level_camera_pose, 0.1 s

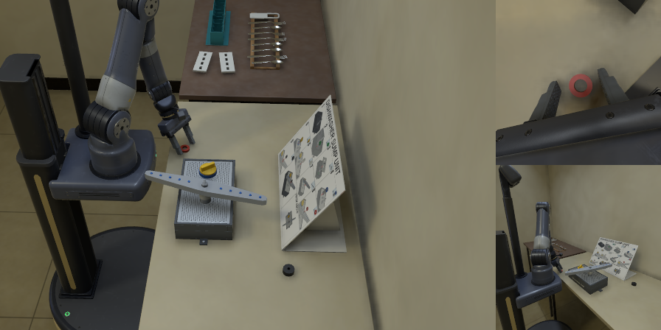R -190 1315 1478, 36 90 -24, -56 0 -83, 58. Base. Camera 1332, 1 69 73, 100 -2 0
R453829619536590476444500417058 B500500500

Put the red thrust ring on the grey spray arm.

R453829620536590476444500417018
